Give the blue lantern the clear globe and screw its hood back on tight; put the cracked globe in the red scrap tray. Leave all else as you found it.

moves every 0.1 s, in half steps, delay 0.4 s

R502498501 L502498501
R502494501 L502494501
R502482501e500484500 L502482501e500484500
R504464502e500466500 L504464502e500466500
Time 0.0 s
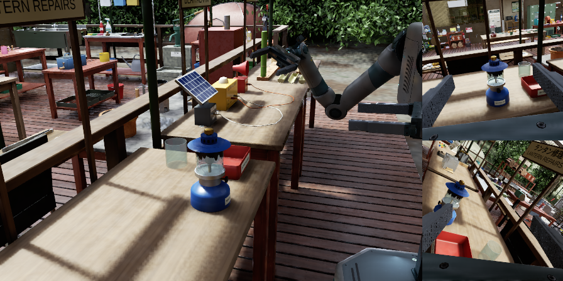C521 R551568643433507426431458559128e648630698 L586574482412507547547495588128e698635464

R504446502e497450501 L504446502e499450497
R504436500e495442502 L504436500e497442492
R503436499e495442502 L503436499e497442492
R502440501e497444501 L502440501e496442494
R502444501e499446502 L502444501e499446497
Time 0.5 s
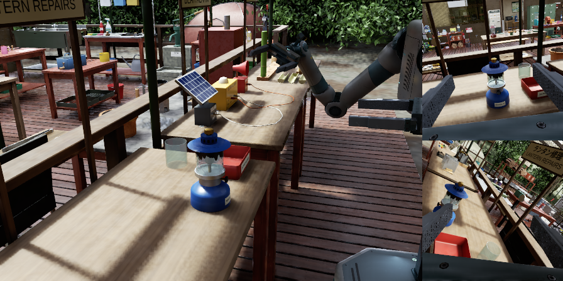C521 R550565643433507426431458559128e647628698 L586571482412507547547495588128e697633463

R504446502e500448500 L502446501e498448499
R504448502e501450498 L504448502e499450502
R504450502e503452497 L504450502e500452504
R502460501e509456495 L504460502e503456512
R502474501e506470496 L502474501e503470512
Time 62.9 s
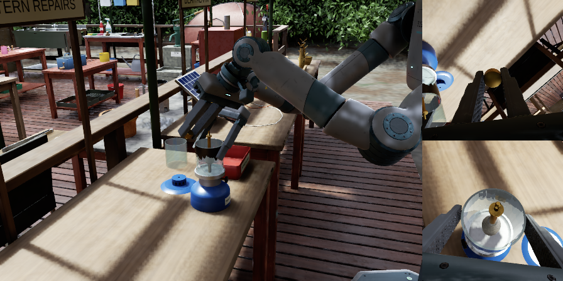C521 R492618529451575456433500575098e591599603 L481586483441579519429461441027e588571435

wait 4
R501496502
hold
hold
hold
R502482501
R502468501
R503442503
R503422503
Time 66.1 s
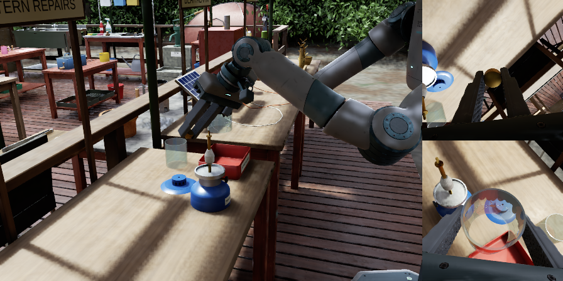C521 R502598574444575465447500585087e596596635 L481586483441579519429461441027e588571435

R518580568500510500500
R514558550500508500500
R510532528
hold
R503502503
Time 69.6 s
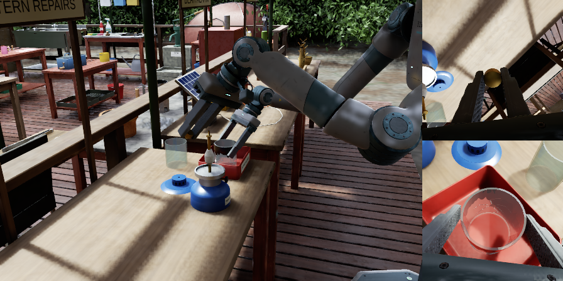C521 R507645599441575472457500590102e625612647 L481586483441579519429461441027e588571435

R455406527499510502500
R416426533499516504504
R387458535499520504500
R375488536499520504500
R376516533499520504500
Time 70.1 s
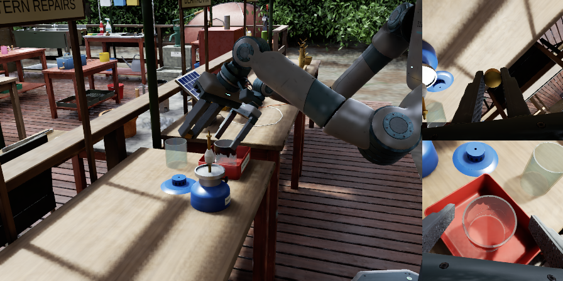C521 R508634601440575472458500591121e623610650 L481586483441579519429461441027e588571435

R385532533499520504503
R408538527499518504500
R433532520
R462520512501508504500
hold
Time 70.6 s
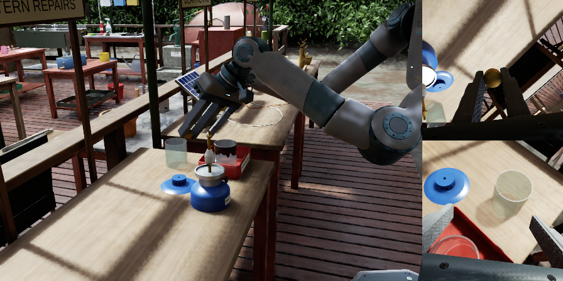C521 R485627608435573479470500595125e608602644 L480586483441579519429461441027e588571435

hold
hold
hold
R486516495500500500495
R469534492500500500486
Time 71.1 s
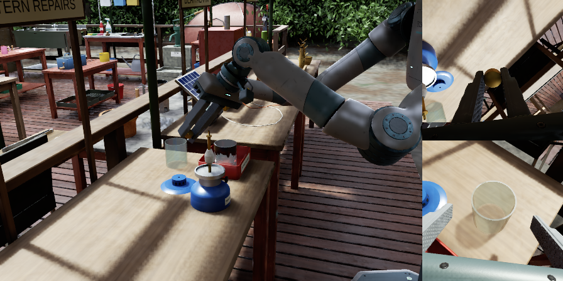C521 R471633612432572485478500598128e600599637 L481586483441579519429461441027e588571435

R451554486
R440564485500500500493
R442564487
R449554487500500500493
R462540490
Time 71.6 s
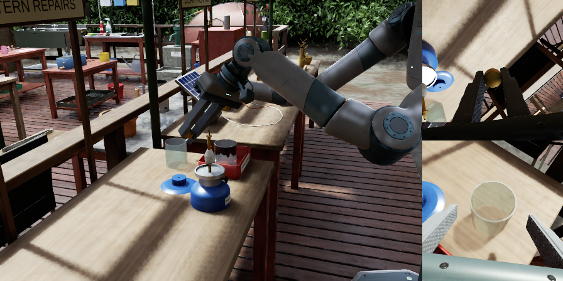C521 R469635612432572485478500598114e598598635 L481586483441579519429461441027e588571435

R473528493
R486516495
hold
hold
R504498501501500502484
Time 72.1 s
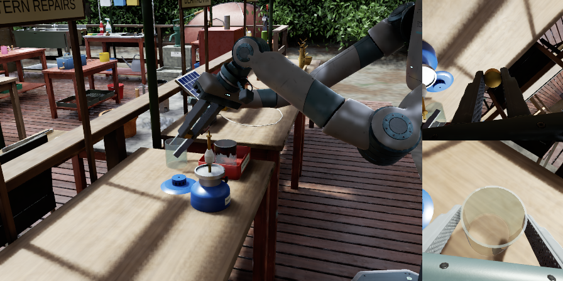C521 R457648609433572484478501598100e588591624 L481586483441579519429461441027e588571435

hold
hold
hold
R504498501500500500496
hold
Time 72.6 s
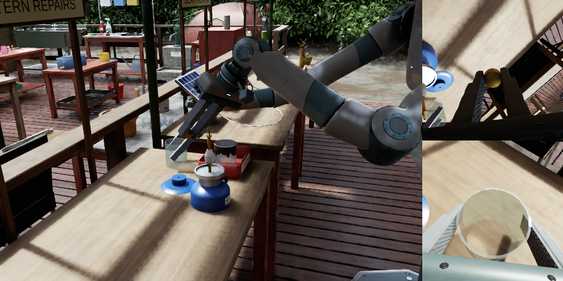C521 R455651608432572485478500598087e585588621 L481586483441579519429461441027e588571435

hold
R506474498
R507450494
R512416476500496500500e506506509
R521396455500492500500e508506508
R532390433500486500500e507508504
R538390419500484500500
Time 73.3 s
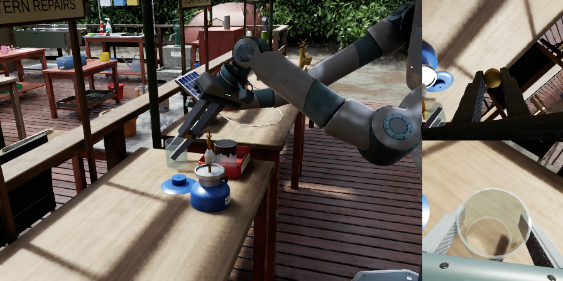C521 R455649608432572485478500598088e585588622 L481586483441579519429461441027e588571435

R542394410500482500500
R541394406500480500500
R540394404498480501500
R541392406498480501500
R543392406498480501500
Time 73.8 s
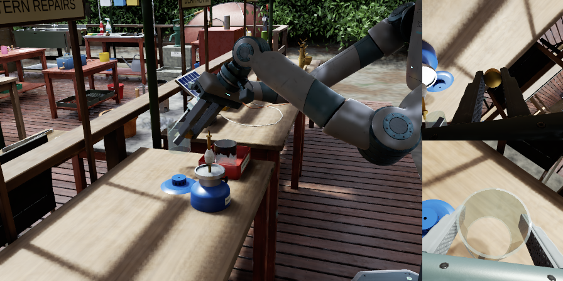C521 R460629597434572480471500596088e588591625 L481586483441579519429461441027e588571435

R543394406500480500500
R544398401500480500500e472472464
R545400399500480500500
R549412391500480500500
R550420387500480500500
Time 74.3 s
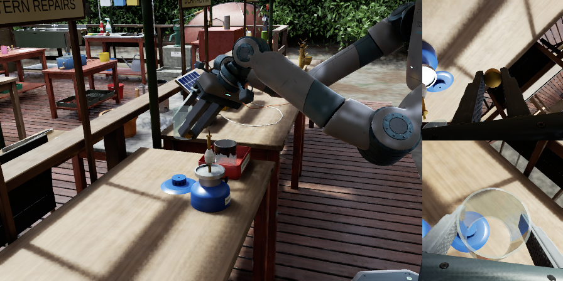C521 R468607577437572471458500591088e587589624 L481586483441579519429461441027e588571435

R553434382500480500500
R556446379498480501500e481484439
R558460377499480498500e489490435
R558472379498482499500
R549482398500484500500
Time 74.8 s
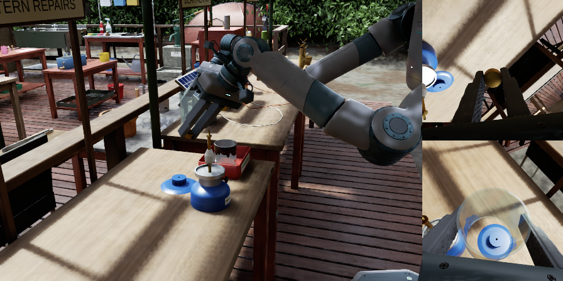C521 R477589555441572463446500584088e582584617 L481586483441579519429461441027e588571435

R537490424500488500500
R521494457
hold
R505498496
hold
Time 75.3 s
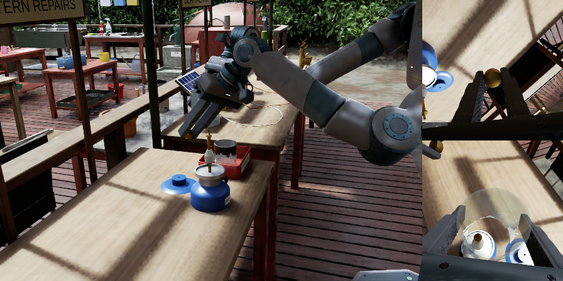C521 R488582530447572455436500576088e579582605 L481586483441579519429461441027e588571435

hold
hold
hold
R504496505
hold
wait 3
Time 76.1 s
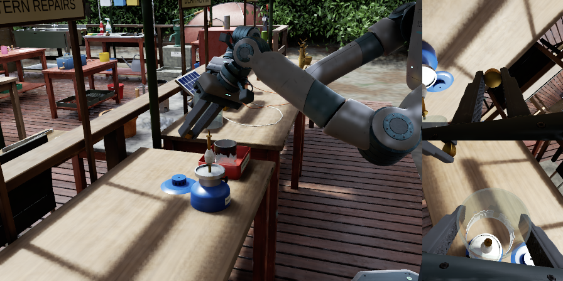C521 R490582526448572454434500575088e579582602 L481586483441579519429461441027e588571435

R502514501
R501536502499500498500
R501566502501500496500
R498586501503500495500e521532492
R501600502505500495500
R502602499505500495500
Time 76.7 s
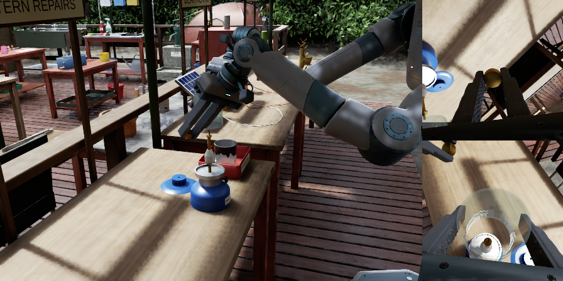C521 R490584526448572454434500575088e579582602 L481586483441579519429461441027e588571435

R504602501505500495500
R505596503
R505580503503500497500
R503560503
R503542503
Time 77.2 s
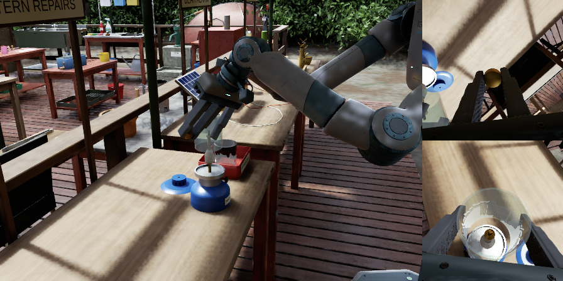C521 R489603526451575456434501575088e583589602 L481586483441579519429461441027e588571435

R503530503e508510490
R503520503
R502512501
R501506498
R499502496
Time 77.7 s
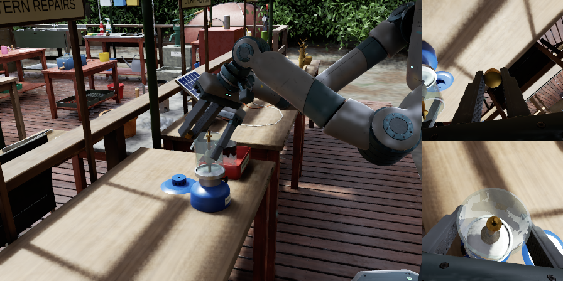C521 R489618526453577457434501575088e587594602 L481586483441579519429461441027e588571435

R499500498499500502500
R502498501495500505500
R505500505492500508500
R508502506490500509500
R506504507492500508500
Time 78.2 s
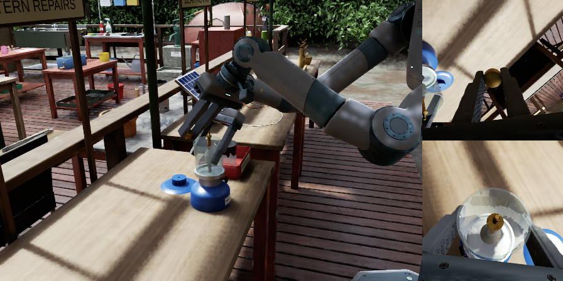C521 R489621526452577457434501575088e588595601 L481586483441579519429461441027e588571435

R505506505
hold
hold
hold
R502500501500500500514
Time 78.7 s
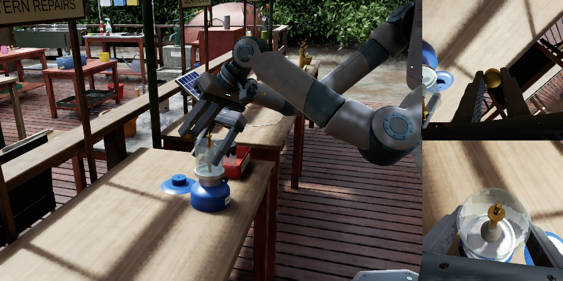C521 R490622526449572454434501575088e592599603 L481586483441579519429461441027e588571435

hold
hold
hold
R510490506498500501503
R519476516
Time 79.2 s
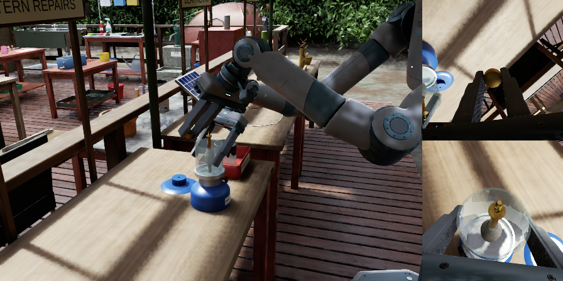C521 R490623526448572454434500575102e593600603 L481586483441579519429461441027e588571435

R536454532500500500506
R550430547
R553412558
R543404565499502498500
R512408574499506498500e482474540
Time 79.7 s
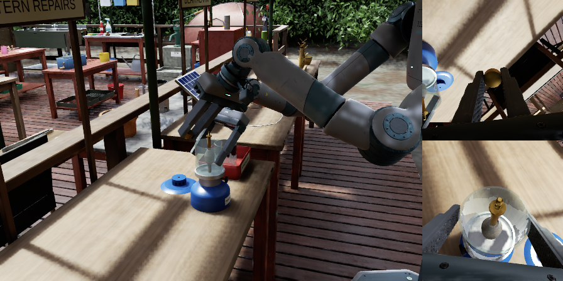C521 R491621528448571453434501575111e593601604 L481586483441579519429461441027e588571435

R472424580499510498500
R439448589502512499496
R420476594502514499500
R417510593502514499500
R427546584500516500500
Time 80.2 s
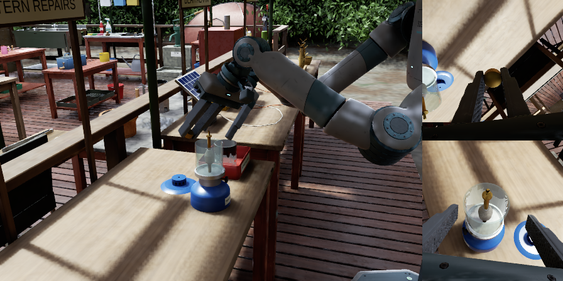C521 R498603540447571454435501576111e593599615 L481586483441579519429461441027e588571435

R444580567500516500496e511512503
R463606545500514500500e523530492
R477622529502514499500
R485628521502514501500
R488628518502514501500
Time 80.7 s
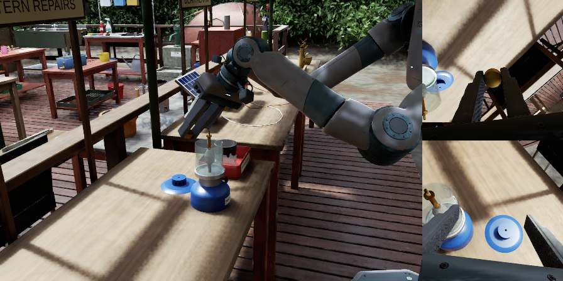C521 R482604559443572460444501583103e588592621 L481586483441579519429461441027e588571435

R488626518501514502500
R490612517500512500497
R493588514500510500500
R498558509
R499528504
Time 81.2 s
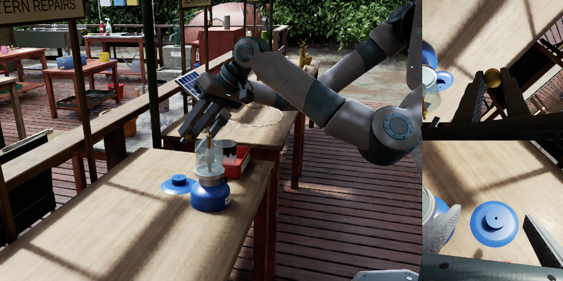C521 R477630565440573467452501588103e594599619 L481586483441579519429461441027e588571435

hold
hold
hold
hold
hold
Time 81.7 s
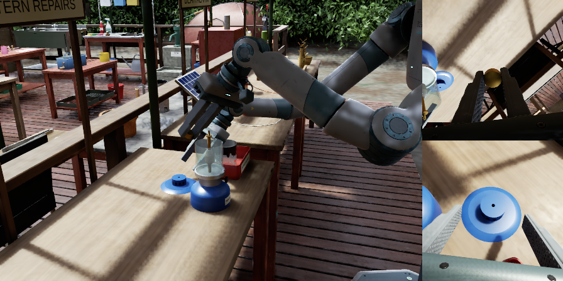C521 R475645567438573470457501590100e597603617 L481586483441579519429461441027e588571435

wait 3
R502496499
hold
hold
R493510496500500500492
R481522491501500502477
R467538484
R457544480501500502493
R461542479
R469534484502500499494
R478526487
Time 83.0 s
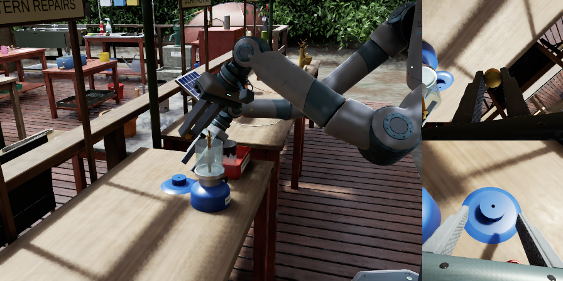C521 R474647566438573470457500590077e596602615 L481586483441579519429461441027e588571435

R483518492
R491512496
hold
hold
R502496501498500501460
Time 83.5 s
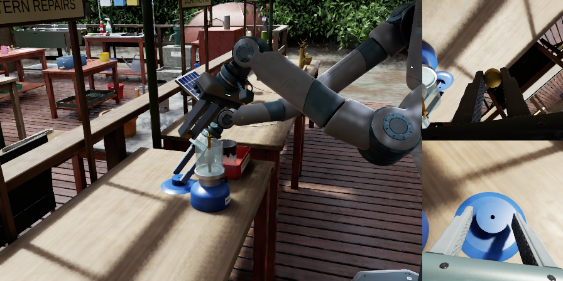C521 R465655562438573470456500590064e589596606 L481586483441579519429461441027e588571435

R502496501498500501460
R502496501500500500460
R504496501500500500490
R504496501500500500490
R504496501500500500490
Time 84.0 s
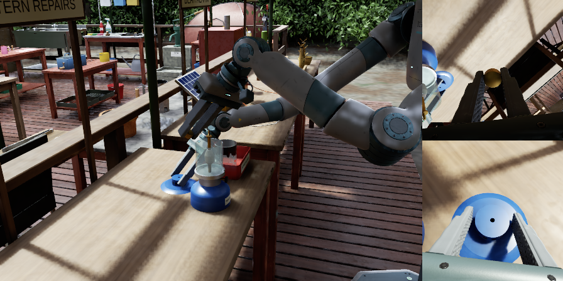C521 R464657562438573470456500590064e587594604 L481586483441579519429461441027e588571435

hold
hold
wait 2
R504496501
hold
hold
